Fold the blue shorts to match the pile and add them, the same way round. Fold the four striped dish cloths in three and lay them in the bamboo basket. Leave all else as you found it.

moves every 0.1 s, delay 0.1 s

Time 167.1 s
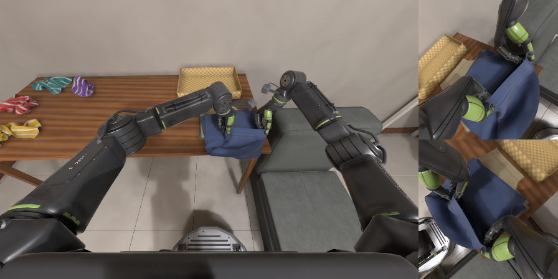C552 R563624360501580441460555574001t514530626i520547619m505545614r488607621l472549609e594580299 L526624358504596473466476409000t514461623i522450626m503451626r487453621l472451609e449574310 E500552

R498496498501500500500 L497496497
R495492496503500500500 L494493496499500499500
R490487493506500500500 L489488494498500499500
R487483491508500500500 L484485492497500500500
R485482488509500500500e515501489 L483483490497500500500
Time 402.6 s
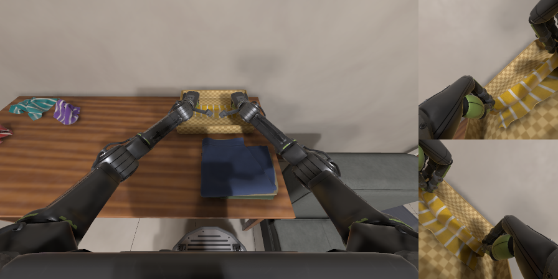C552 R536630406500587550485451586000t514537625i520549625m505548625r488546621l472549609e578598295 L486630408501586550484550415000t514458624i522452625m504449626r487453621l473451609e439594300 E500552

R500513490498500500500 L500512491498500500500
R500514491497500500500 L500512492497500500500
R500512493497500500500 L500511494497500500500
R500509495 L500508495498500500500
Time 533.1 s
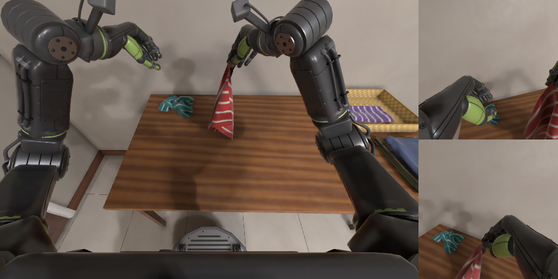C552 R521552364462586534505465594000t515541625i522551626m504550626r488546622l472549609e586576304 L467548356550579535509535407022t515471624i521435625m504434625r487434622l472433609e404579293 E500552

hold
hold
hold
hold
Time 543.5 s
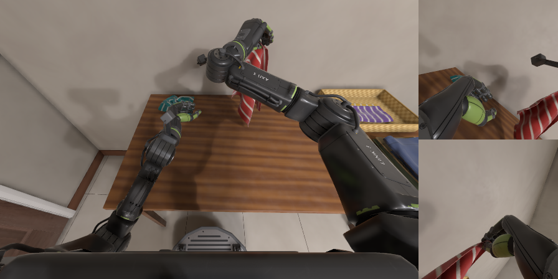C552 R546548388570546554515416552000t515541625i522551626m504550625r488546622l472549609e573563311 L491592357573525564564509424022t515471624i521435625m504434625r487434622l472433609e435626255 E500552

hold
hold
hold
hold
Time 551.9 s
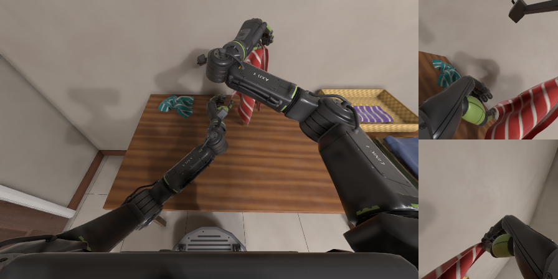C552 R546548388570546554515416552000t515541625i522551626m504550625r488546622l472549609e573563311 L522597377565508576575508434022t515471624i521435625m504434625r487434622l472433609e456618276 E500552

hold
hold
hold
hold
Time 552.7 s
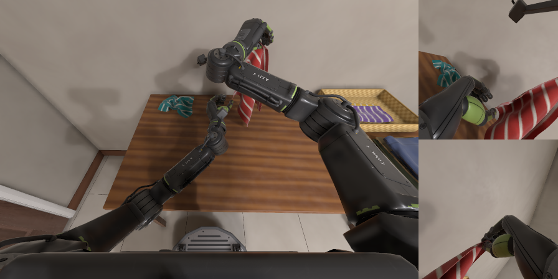C552 R546548388570546554515416552000t515541625i522551626m504550625r488546622l472549609e573563311 L522597377565508576575508434022t515471624i521435625m504434625r487434622l472433609e456618276 E500552

hold
hold
L501499502
L503500506e500494510
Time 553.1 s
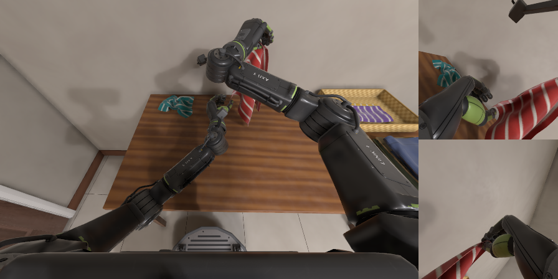C552 R546548388570546554515416552000t515541625i522551626m504550625r488546622l472549609e573563311 L522597377565508575575508434022t515471624i521435625m504434625r487434622l472433609e456618276 E500552

L507500512e500488518
L509501517e502484522
L510500519e504482522
L509500518e505481521
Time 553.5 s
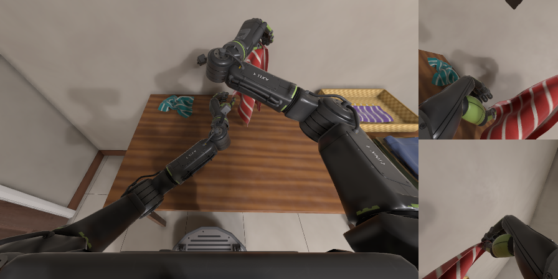C552 R546548388570546554515416552000t515541625i522551626m504550625r488546622l472549609e573563311 L526598383565508576575508434022t515471624i521435625m504434625r487434622l472433609e456613283 E500552

L507500513e504484516
L504500508e503489511
L502499503
hold
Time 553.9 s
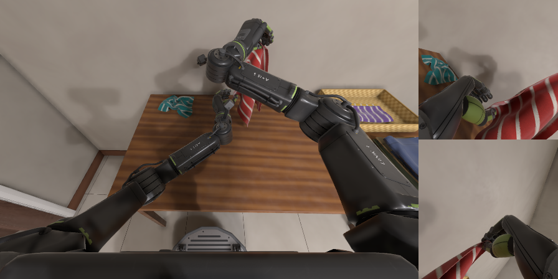C552 R546548388570546554515416552000t515541625i522551626m504550625r488546622l472549609e573563311 L528598388565508576575508435022t515471624i521435625m504434625r487434622l472433609e458607289 E500552

hold
L499498499501500500500
L499499499
hold
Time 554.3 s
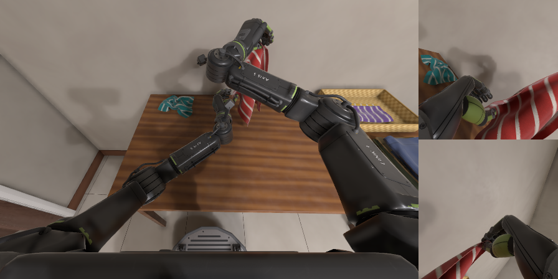C552 R546548388570546554515416552000t515541625i522551626m504550625r488546622l472549609e573563311 L529598388565508576575508434022t515471624i521435625m504434625r487434622l472433609e458607290 E500552

hold
Lt500495500i500505500m500505500r500505500l500505500
hold
Li500505500m500505500r500506500l500505500
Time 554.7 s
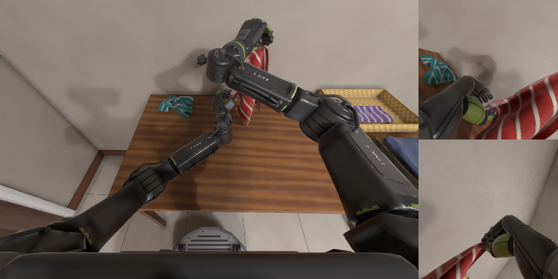C552 R546548388570546554515416552000t515541625i522551626m504550625r488546622l472549609e573563311 L529598388565508576575508434017t515469624i521438625m504437625r487437622l472435609e458607290 E500552

Lt500496500i500505500m500505500r500506500l500505500
Lt500496500i500505500m500505500r500506500l500505500
Lt500496500i500505500m500505500r500506500l500505500
Lt500496500i500505500m500505500r500506500l500505500
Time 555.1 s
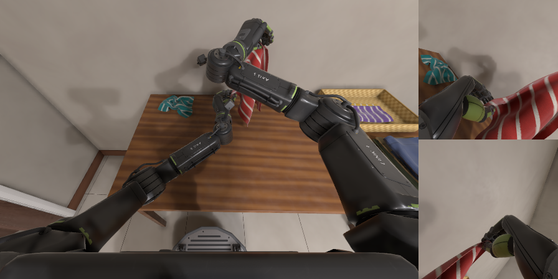C552 R546548388570546554515416552000t515541625i522551626m504550625r488546622l472549609e573563311 L529598388565508576575508434005t515464624i521444626m504443625r487444622l472442609e458607289 E500552

Lt500496500i500505500m500505500r500506500l500505500
Lt499496500i500506499m500506500r500506500l501505500
Lt499495500i500506499m500506500l501505500
Lt500493499i500506498
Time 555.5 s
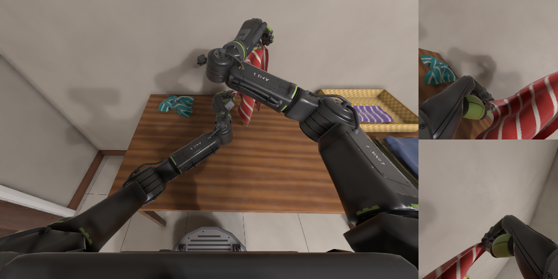C552 R546548388570546554515416552000t515541625i522551626m504550625r488546622l472549609e573563311 L529598388565508576575508434000t515462625i521448626m504450626r487452622l472448609e458607290 E500552

Lt500493499
Lt501490497i499506498m500503498l500501500
Lt502484494i499509496m501505497
Lt502479491i498513495m501506496
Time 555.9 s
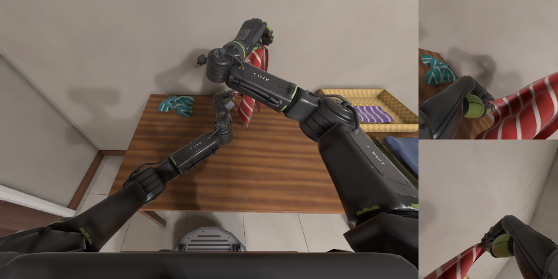C552 R546548388570546554515416552000t515541625i522551626m504550625r488546622l472549609e573563311 L529598388565508576575508434000t515460626i521448626m503452626r487453622l473451609e458607290 E500552

Lm501506497
hold
hold
hold
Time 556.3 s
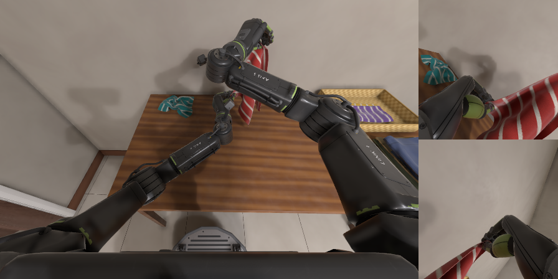C552 R546548388570546554515416552000t515541625i522551626m504550625r488546622l472549609e573563311 L529598388565508576575508434000t514460625i520449626m504453626r487453622l473451609e458607290 E500552

hold
hold
hold
hold
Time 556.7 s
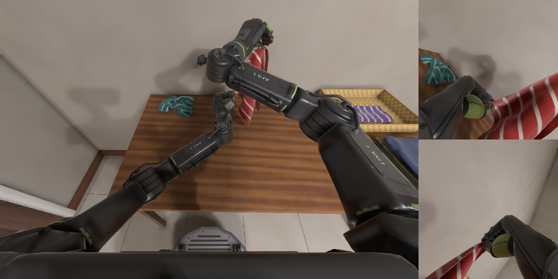C552 R546548388570546554515416552000t515541625i522551626m504550625r488546622l472549609e573563311 L529598388565508576575508434000t514460625i520449626m504453626r487453622l473451609e458607290 E500552

hold
hold
hold
hold
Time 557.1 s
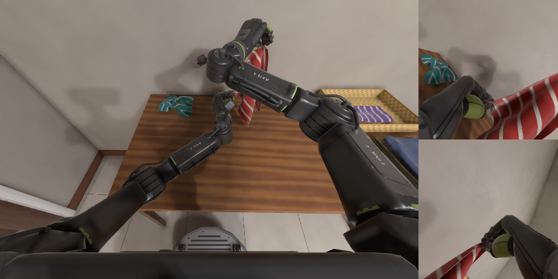C552 R546548388570546554515416552000t515541625i522551626m504550625r488546622l472549609e573563311 L529598388565508576575508434000t514460625i520449626m504453626r487453622l473451609e458607290 E500552

hold
hold
hold
L498498499
hold
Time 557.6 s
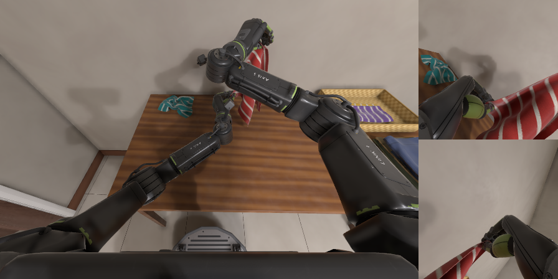C552 R546548388570546554515416552000t515541625i522551626m504550625r488546622l472549609e573563311 L529598388565508576575508434000t514460625i520449626m504453626r487453622l473451609e458607290 E500552

hold
hold
hold
hold
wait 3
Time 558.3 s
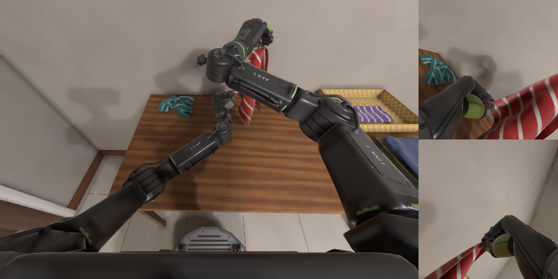C552 R546548388570546554515416552000t515541625i522551626m504550625r488546622l472549609e573563311 L528598388565508576575508434000t514460625i520449626m504453626r487453622l473451609e458607289 E500552

hold
hold
hold
hold
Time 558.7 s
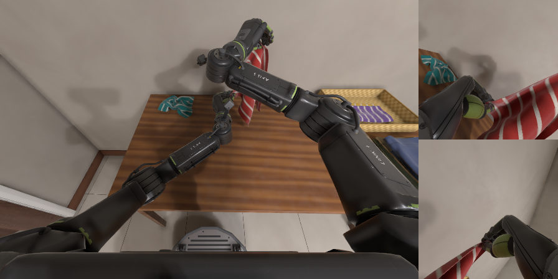C552 R546548388570546554515416552000t515541625i522551626m504550625r488546622l472549609e573563311 L528598388565508576575508434000t514460625i520449626m504453626r487453622l473451609e458607289 E500552

hold
hold
hold
hold
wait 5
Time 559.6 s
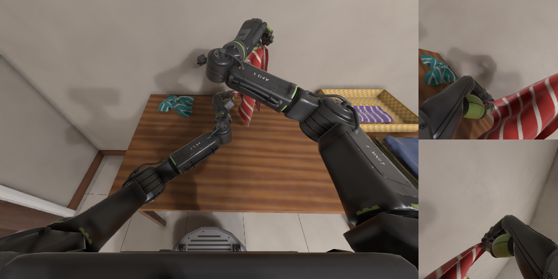C552 R546548388570546554515416552000t515541625i522551626m504550625r488546622l472549609e573563311 L528598388565508576575508434000t514460625i520449626m504453626r487453622l473451609e458607289 E500552

hold
hold
hold
hold
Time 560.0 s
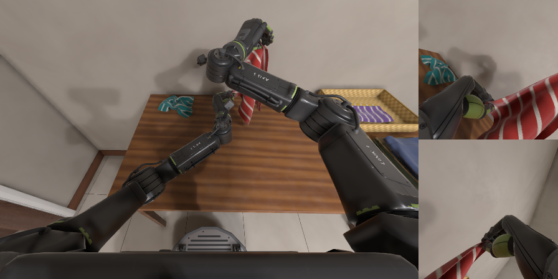C552 R546548388570546554515416552000t515541625i522551626m504550625r488546622l472549609e573563311 L528598388565508576575508434000t514460625i520449626m504453626r487453622l473451609e458607289 E500552

hold
hold
hold
hold
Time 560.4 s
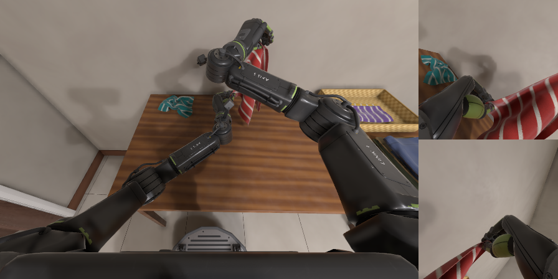C552 R546548388570546554515416552000t515541625i522551626m504550625r488546622l472549609e573563311 L528598388565508576575508434000t514460625i520449626m504453626r487453622l473451609e458607289 E500552

hold
hold
hold
hold
hold
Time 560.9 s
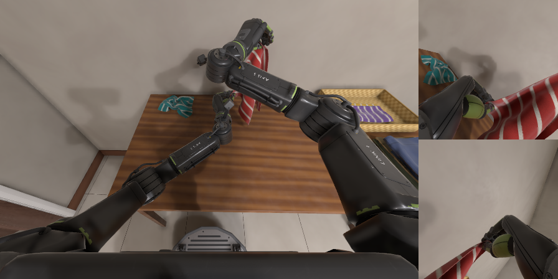C552 R546548388570546554515416552000t515541625i522551626m504550625r488546622l472549609e573563311 L528598388565508576575508434000t514460625i520449626m504453626r487453622l473451609e458607289 E500552

hold
hold
hold
hold
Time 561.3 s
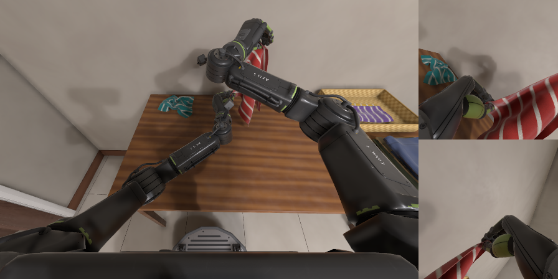C552 R546548388570546554515416552000t515541625i522551626m504550625r488546622l472549609e573563311 L528598388565508576575508434000t514460625i520449626m504453626r487453622l473451609e458607289 E500552

hold
hold
hold
R500499499500498501500 L497499499500501501500
